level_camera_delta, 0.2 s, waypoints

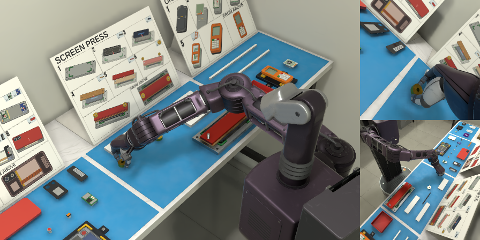R -171 1090 1048, 0 100 0, -75 0 66, 11, tips 13 22 104, 12 56 105, 5 37 56, -8 33 51, -17 33 46. Base. Camera 1105, 0 66 75, 100 0 0

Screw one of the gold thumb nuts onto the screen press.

R506479502500500500489t501512497i502487496m500500498r500500498l500500499 B500500500
